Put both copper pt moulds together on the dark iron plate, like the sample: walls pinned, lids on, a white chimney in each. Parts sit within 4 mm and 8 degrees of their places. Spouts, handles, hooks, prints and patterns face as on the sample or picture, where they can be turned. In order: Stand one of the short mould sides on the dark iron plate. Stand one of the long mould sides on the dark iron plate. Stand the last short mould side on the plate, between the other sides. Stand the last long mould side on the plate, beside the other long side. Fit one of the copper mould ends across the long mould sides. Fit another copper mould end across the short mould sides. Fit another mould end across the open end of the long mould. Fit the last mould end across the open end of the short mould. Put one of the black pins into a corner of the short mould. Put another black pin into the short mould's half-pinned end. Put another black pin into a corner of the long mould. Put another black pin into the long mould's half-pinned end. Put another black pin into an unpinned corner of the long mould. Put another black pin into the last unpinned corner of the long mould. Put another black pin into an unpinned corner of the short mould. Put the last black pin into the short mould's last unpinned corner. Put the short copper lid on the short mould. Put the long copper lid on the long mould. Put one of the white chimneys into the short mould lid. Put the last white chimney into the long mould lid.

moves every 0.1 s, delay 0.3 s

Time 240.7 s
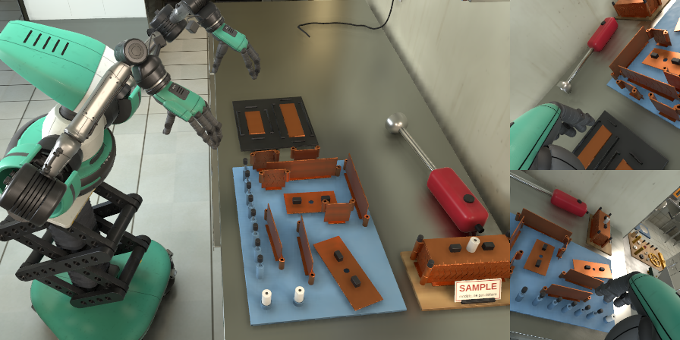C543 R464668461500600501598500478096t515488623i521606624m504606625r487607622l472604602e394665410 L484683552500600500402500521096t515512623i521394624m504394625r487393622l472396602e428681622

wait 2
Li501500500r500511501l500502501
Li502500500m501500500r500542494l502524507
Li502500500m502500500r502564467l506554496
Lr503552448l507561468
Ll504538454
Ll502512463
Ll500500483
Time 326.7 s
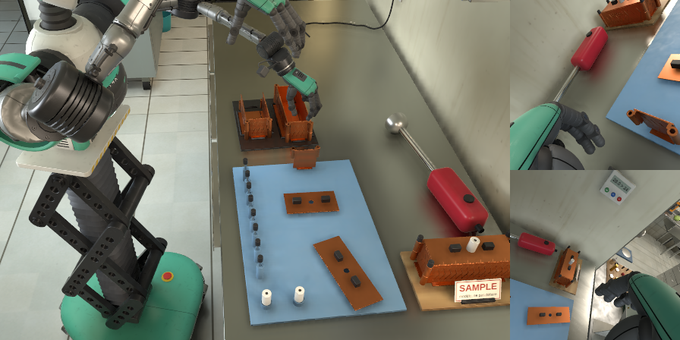C543 R502603445500600500598500482096t515488623i521606624m504606625r487607622l472604602e430604399 L534712541505600497404506528031t515476625i524430625m507430626r490459566l478461560e447657608

L502502486500465501500e524511471
L502502487500466501500
L502503487501466502500
L502502487501465502500
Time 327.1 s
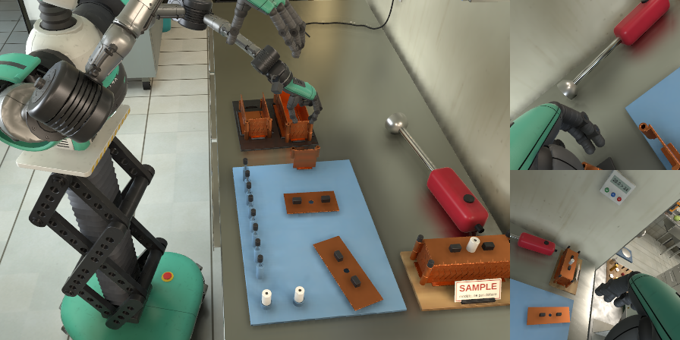C543 R502603445500600500598500482096t515488623i521606624m504606625r487607622l472604602e430604399 L535712535506600499402505479031t515476625i524430625m507430626r490460566l478461560e455662599

L501503486500465502500
L501503486500465501500
L501503486500466501500e515504455
L501504487500466501500e513501455
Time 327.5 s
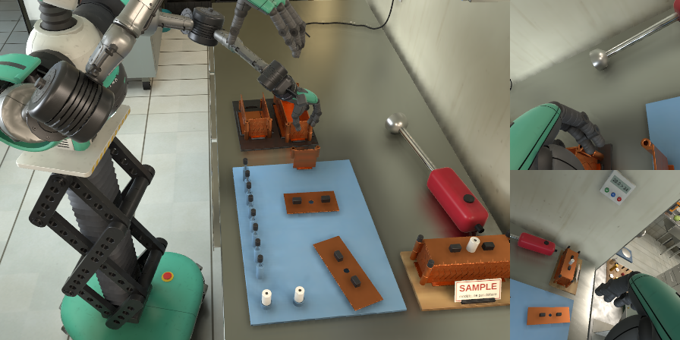C543 R502603445500600500598500482096t515488623i521606624m504606625r487607622l472604602e430604399 L536713530504600501424503435031t515476625i524430625m507430626r490460566l478461560e464667582

L501504487499466501500
L500506487499467501500e509496455
L501506487499469501500e509486459
L501506490500474500500e507484465
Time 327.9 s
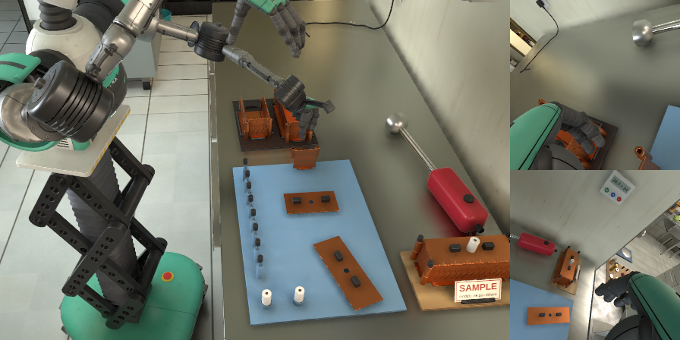C543 R502603445500600500598500482096t515488623i521606624m504606625r487607622l472604602e430604399 L536715524501600501465501406031t515476625i524430625m507430626r490460566l478461560e469669563

L501506493500479500500e503490471
L501507496500487500500e500495479
L500508498499494500500
hold
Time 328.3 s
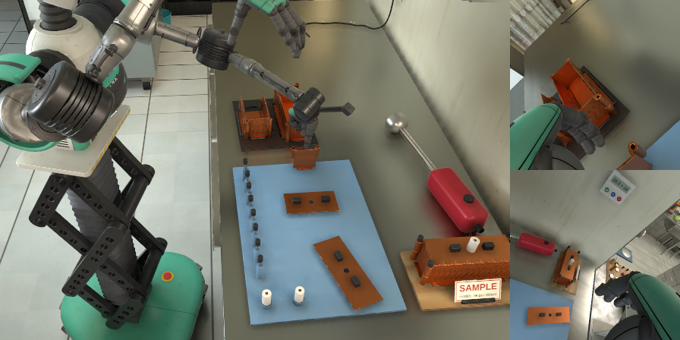C543 R502603445500600500598500482096t515488623i521606624m504606625r487607622l472604602e430604399 L536718520500600501504501400031t515476625i524430625m507430626r490460566l478461560e472664548

L499502500500499500500
L500500500
hold
hold
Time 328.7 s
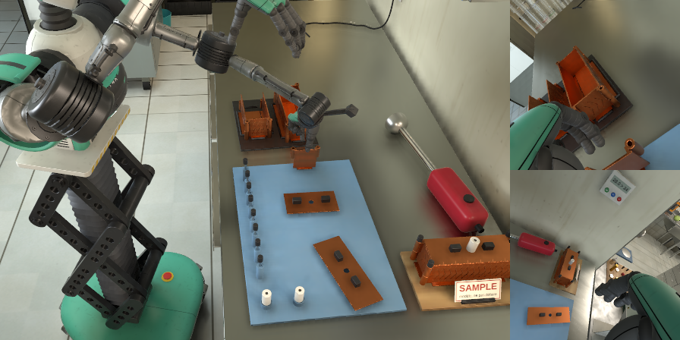C543 R502603445500600500598500482096t515488623i521606624m504606625r487607622l472604602e430604399 L536720519500600500510500400031t515476625i524430625m507430626r490460566l478461560e472664545

L500503500t500497500i500502500m500504500
L500508500499501499500t500495500i500505500m500506500
L500512500t500495500m500506500
L501514500t500495500i500505500m500506500
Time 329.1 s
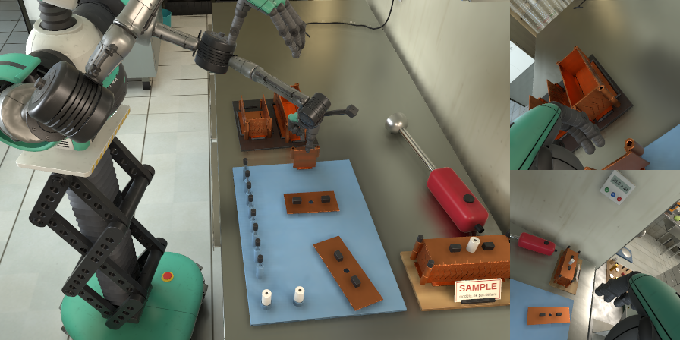C543 R502603445500600500598500482096t515488623i521606624m504606625r487607622l472604602e430604399 L536720519500600500510500400030t515475625i524430625m507431626r490460566l478461560e471664544

L500515500t500495500i500505500m500506500
L500514500t500496500i500505500m500506500
L500510500t500495500i500505500m500506500
L500506500t500495500i500505500m500506500
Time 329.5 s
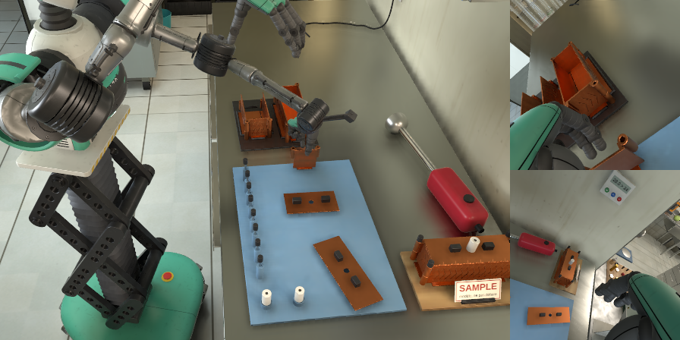C543 R502603445500600500598500482096t515488623i521606624m504606625r487607622l472604602e430604399 L537726519501600499509499400017t515469625i524437625m507439626r490460566l478461560e471666543

L499503501t500495500i500505500m500506500
Lt500495500i500505500m500506499
L500500500t500495500i500505500
Lt500499499i500504500m499502499
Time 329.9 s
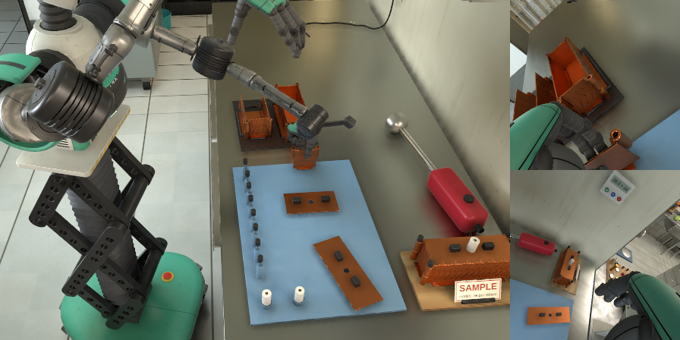C543 R502603445500600500598500482096t515488623i521606624m504606625r487607622l472604602e430604399 L537730519501600499509499400004t515463625i524443626m507446626r490460566l478461560e470667542

Lt501494498i499502499m499504498r500500499l501500499
Lt501490496i499503498m499506497r500500497l501500497
Lt501486495i499504498m499507497
Li499504498r500500497
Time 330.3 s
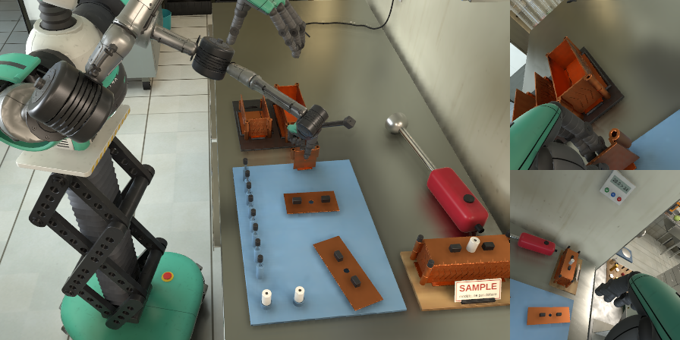C543 R502603445500600500598500482096t515488623i521606624m504606625r487607622l472604602e430604399 L537730519501600499509499400000t515463625i524447626m506448626r490460566l478461560e470667542

L500497500i499505498r500500497l501500498
L500494500l501500498
L500489500r500500497l500500498
L499484502r500500497l500500498
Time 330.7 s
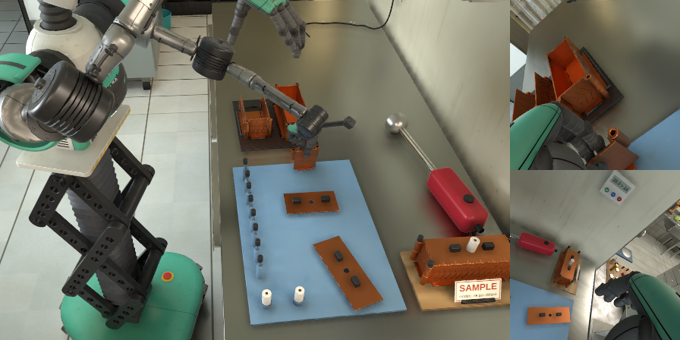C543 R502603445500600500598500482096t515488623i521606624m504606625r487607622l472604602e430604399 L537729519501600499509499400000t515461624i524446625m506449626r490460562l479461557e470667542

L495475508
L491468518m500507496r500499497l500499498e508482539
L484467532501499500500e509466556
L476471546e504460565
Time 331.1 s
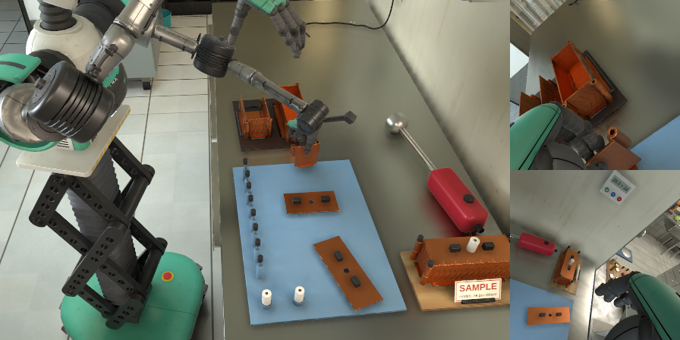C543 R502603445500600501598500482096t515488623i521606624m504606625r487607622l472604602e430604399 L536723520501600499509499400000t515461624i524446625m506448626r490460559l479461554e471666547

L470477554501499502500r499499499l500499498e494464567
L469480556502498502500e486471561
L468483556502498502500e481478555
L469485556502499502500t500488496r500498499e475481553
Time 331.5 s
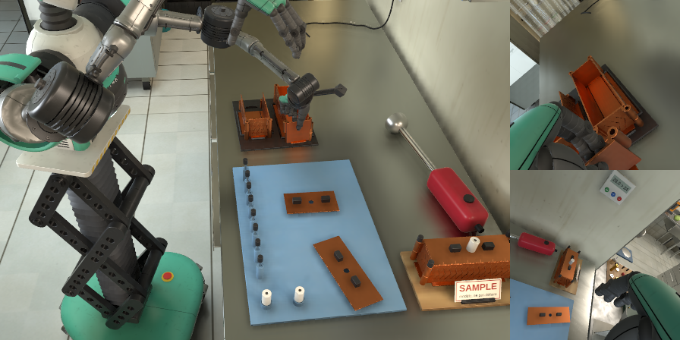C543 R502603445500600501598500482096t515488623i521606624m504606625r487607622l472604602e430604399 L527711537502600501509501400000t515461624i524446625m506449626r490459557l478459552e472651572

L469488557502499501500e470486550
L469489557502499501500e466489546
L469491558502498501500e461491544
L470494557
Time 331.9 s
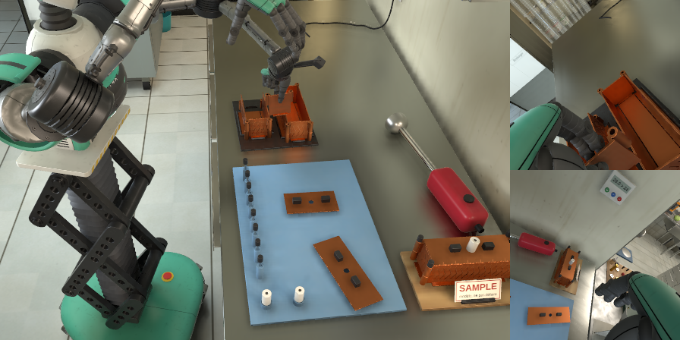C543 R502603445500600501598501482096t515488623i521606624m504606625r487607622l472604602e430604399 L515704560501600504511504401000t515461624i524446625m506449626r490457556l478459551e462644595

L471499553502499501500
L474504548502499501500
L480512536
L487518524
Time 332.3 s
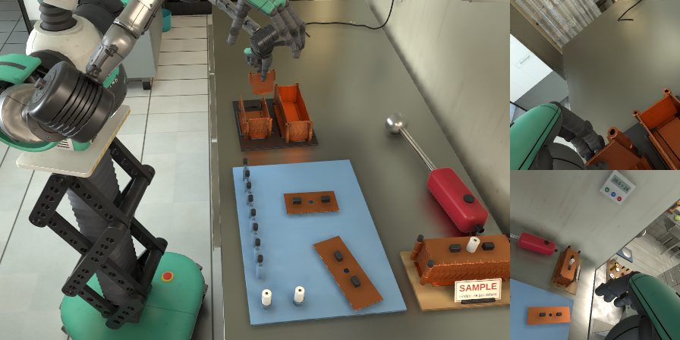C543 R502603445500600500598500482096t515488623i521606624m504606625r487607622l472604602e430604399 L502702584501600506513506401000t515461624i524446625m506449626r490457556l478459551e444641612

L494525512
L498529504
L500525500
L500517500
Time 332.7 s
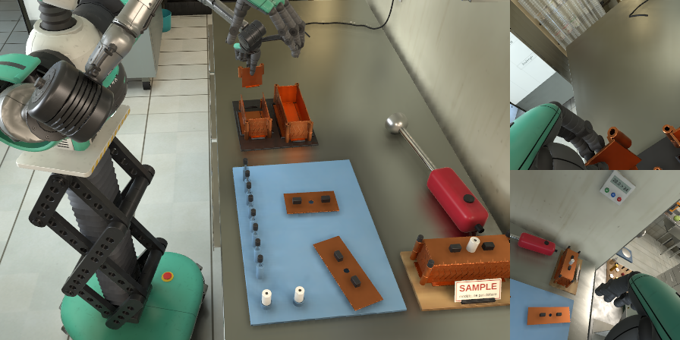C543 R502603445500600500598500482096t515488623i521606624m504606625r487607622l472604602e430604399 L496710596500600507513507401000t515461624i524446625m506449626r490457556l478459551e435643618

L500508500
hold
hold
hold
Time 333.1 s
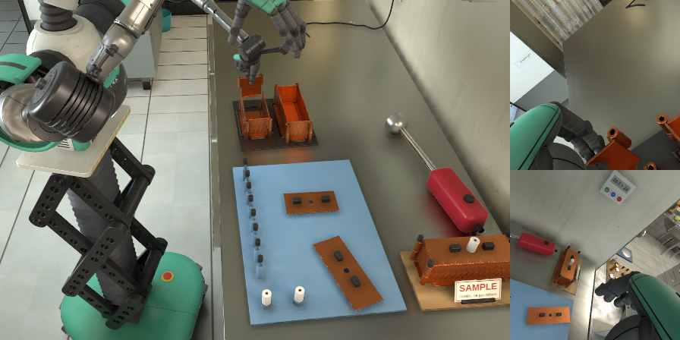C543 R502603445500600500598500482096t515488623i521606624m504606625r487607622l472604602e430604399 L496718596500600507513507401000t515461624i524446625m506449626r490457556l478459551e437644617

L502502497501497501500
L503504495501495502500
L503504493
L502503492500499501500
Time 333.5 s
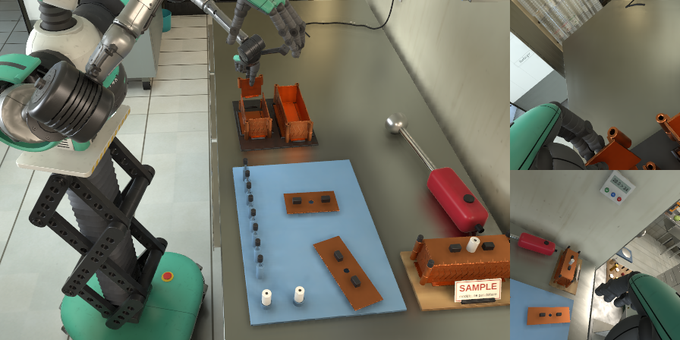C543 R502603445500600500598500482096t515488623i521606624m504606625r487607622l472604602e430604399 L496718595499600507515508401000t515461624i524446625m506449626r490457556l478459551e438645616

L499502494
L496500497500502500500
L496500498499508500500
L499500498498513499500
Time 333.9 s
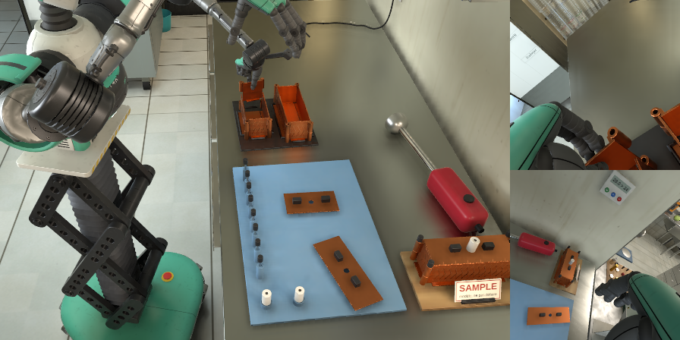C543 R502603445500600500598500482096t515488623i521606624m504606625r487607622l472604602e430604399 L497720592497600508518508402000t515461624i524446625m506449626r490457556l478459551e442646614

L501501500496511499500
L501502503495506499500
L501505503496502499500
L500509501
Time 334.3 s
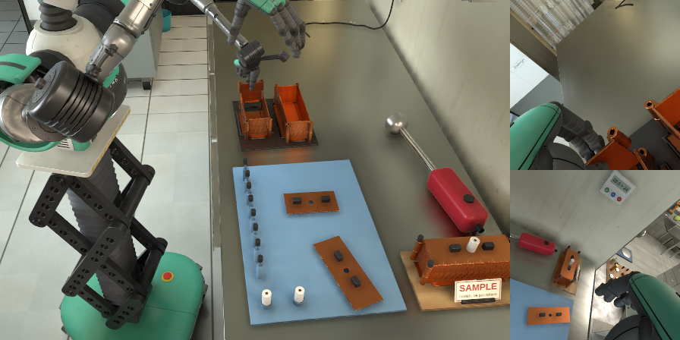C543 R502603445500600500598500482096t515488623i521606624m504606625r487607622l472604602e430604399 L497720592499600505504505400000t515461624i524446625m506449626r490457556l478459551e438645616

L500513499503500501500e509501495
L501514497506500501500e516501491
L501513496506500501500e515503491
L500512498505500500500
